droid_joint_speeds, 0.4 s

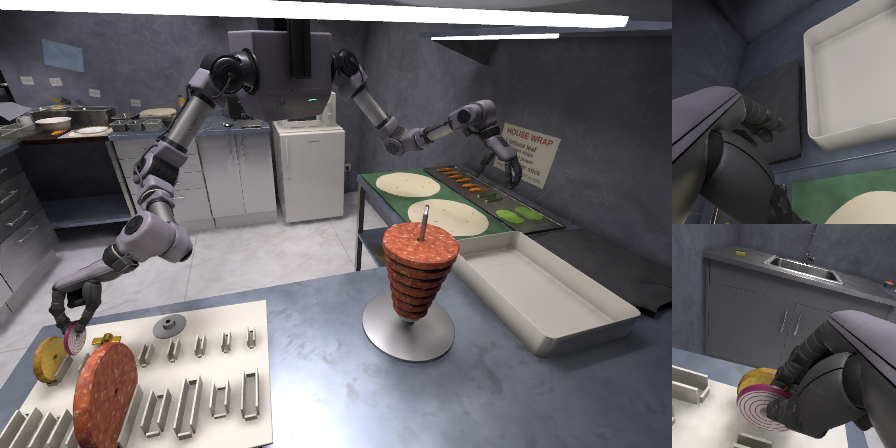R joints -3 44 83 -10 -87 128, 371 -716 111, 26 -39 -89, -50 -84 22, 3, tips 15 39 124, 21 56 126, 5 57 125, -11 40 60, -27 38 55. L joints 28 27 95 26 -86 2, 592 425 207, 0 0 -100, -100 0 0, 96, tips 15 12 123, 26 -105 124, 5 -106 125, -16 -106 122, -40 -102 103. Torso joints 573. Base. Camera 1020 -592 590, -67 55 -50, 63 78 1

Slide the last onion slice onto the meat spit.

[-0.10, 0.31, 0.70, 0.56, -0.46, 0.21, 1.00, 0.000, 0.000, 0.000, 0.000, 0.000, 0.000, 0.000, 0.000, 0.000, 0.000, 0.002, -0.005, 0.000, 0.003, -0.004, 0.00, 0.00, 0.00, 0.00, 0.00, 0.00, 0.00, 0.000, 0.000, 0.000, 0.000, 0.000, 0.000, 0.000, 0.000, 0.000, 0.000, 0.000, 0.000, 0.000, 0.000, 0.000, 0.000, 0.000, 0.000, 0.000]
